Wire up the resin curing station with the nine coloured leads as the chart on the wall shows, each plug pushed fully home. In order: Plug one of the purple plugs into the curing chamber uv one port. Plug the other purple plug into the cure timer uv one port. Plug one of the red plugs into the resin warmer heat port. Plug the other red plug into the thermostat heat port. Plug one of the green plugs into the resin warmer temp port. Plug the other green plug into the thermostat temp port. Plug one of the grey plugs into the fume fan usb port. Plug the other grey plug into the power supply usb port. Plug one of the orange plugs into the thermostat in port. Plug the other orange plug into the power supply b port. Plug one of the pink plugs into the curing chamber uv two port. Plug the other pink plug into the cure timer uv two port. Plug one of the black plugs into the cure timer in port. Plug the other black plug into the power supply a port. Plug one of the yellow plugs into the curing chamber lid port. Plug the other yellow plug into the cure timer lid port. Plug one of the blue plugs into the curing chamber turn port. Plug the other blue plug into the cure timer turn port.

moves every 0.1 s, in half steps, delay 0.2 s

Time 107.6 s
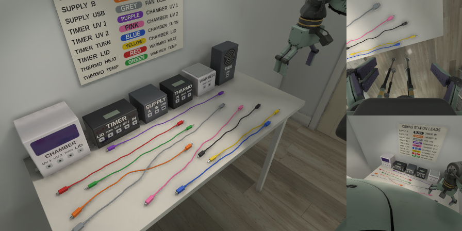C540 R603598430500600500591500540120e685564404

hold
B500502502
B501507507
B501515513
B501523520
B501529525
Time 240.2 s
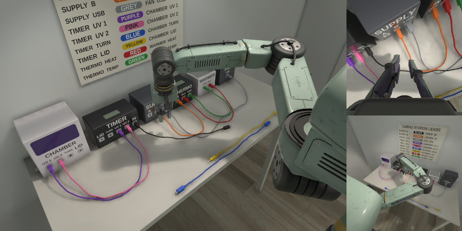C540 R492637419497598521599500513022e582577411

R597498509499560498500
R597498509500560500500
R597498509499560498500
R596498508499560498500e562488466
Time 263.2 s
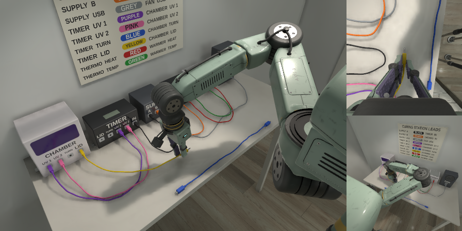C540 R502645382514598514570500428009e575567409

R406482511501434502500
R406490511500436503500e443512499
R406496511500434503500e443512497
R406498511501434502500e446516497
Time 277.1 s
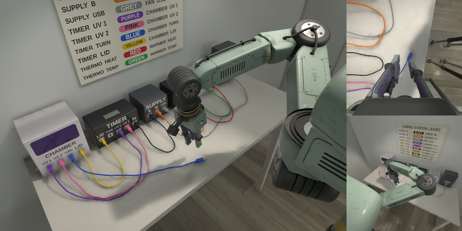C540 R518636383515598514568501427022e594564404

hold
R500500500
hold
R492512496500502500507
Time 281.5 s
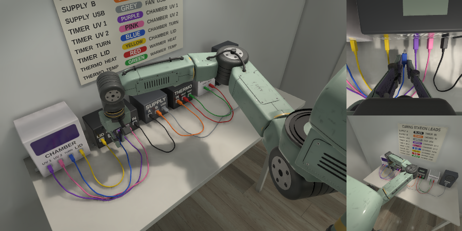C540 R449645395489598516579499561011e542583409

hold
R492498509
R482496519501502502500
R481498521
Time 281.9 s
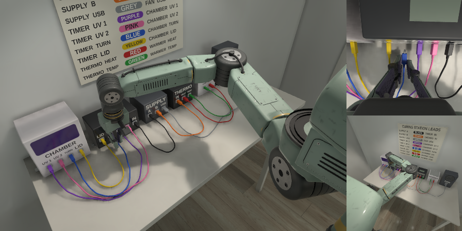C540 R446647397487598516576500565011e542584410

R484500518501500502500
R485502520
R483502521504500502500
R487502518
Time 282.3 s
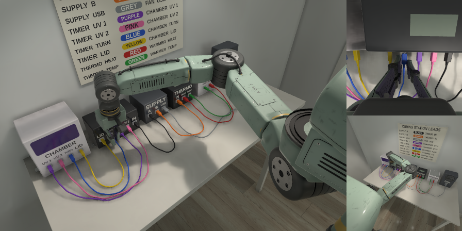C540 R443647400487598516576500565011e539585409

hold
R497502505502500503500
R502500499500500503500
R503500498
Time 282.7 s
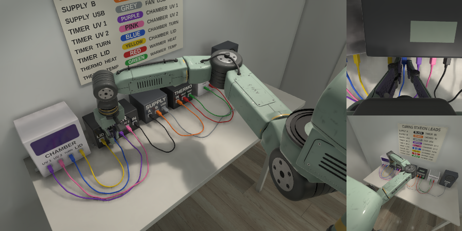C540 R442647401488598516576499565011e538586408

hold
hold
R502500499499502498511
hold
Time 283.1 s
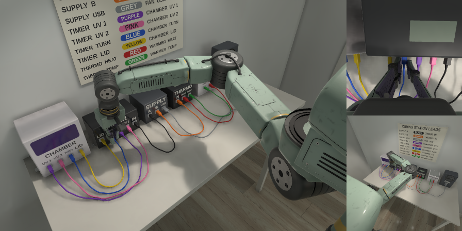C540 R442647401486598516576500565011e539586409

hold
hold
hold
hold
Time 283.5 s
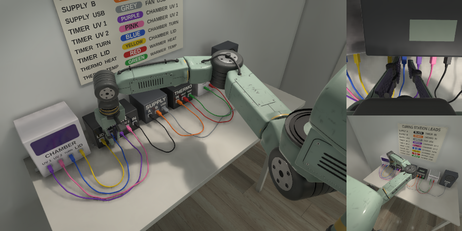C540 R442647401487598516577500564021e539586409

R502490499
R502470496e503478498
R520454497504500502500
R552446497505500503500
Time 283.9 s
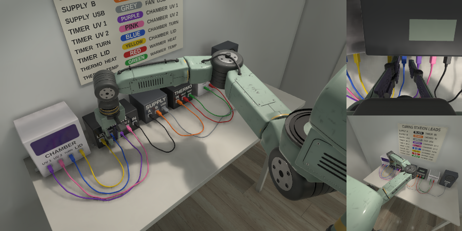C540 R442646401487598515577500564022e539586409

R581450502508500507500
R602460508509500508500e612468513
R611468511510500510500
R615470513512500508500
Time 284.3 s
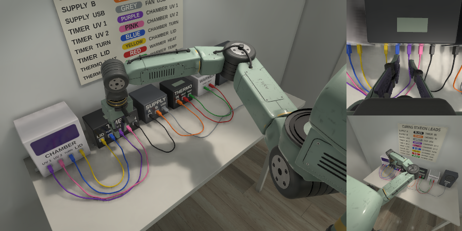C540 R452636400484597520577500564022e550579411

R618470516512502508500
R613470517512502508500e632492479
R616470517512500508500e637494467
R616468517512500508500e639502456
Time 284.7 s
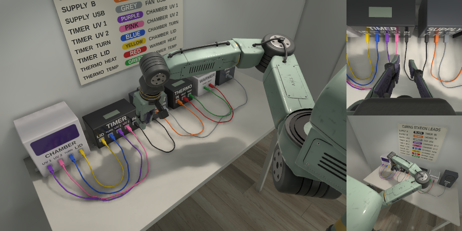C540 R476629403476593528577500564022e577575411

R605470516509502508500e629512450
R589472516508502507500
R561480513507500505500
R532490508
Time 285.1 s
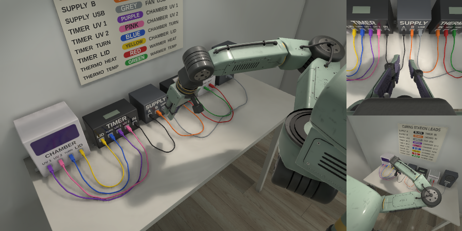C540 R500622407470588536577500564022e607576402

hold
hold
hold
hold
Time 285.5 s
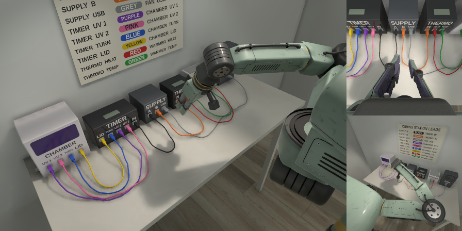C540 R508619408468586539577500564022e617579397

hold
hold
hold
hold
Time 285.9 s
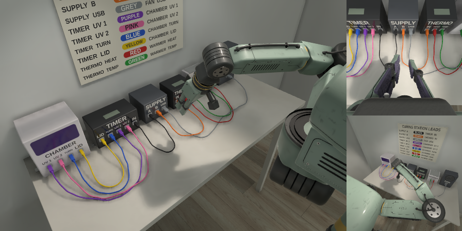C540 R508619408468587539577500564022e617578397

hold
hold
hold
hold
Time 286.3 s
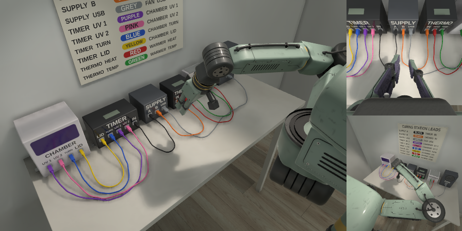C540 R508619408468587539577500564022e617578397

done
